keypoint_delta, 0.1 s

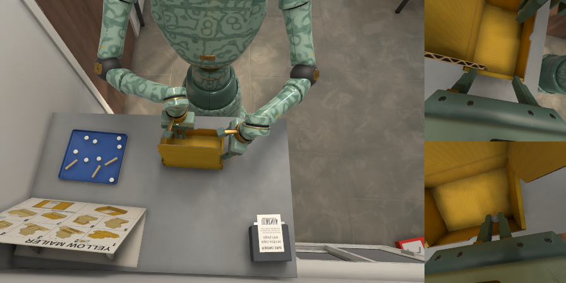R -125 970 415, -2 99 -17, -100 -1 7, 14. L 37 952 369, -44 90 3, 8 0 100, 79. Base. Camera 1029, -1 93 37, 100 1 0

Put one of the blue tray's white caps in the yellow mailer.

R495536500488499500517500498 L498510500503501506503503497
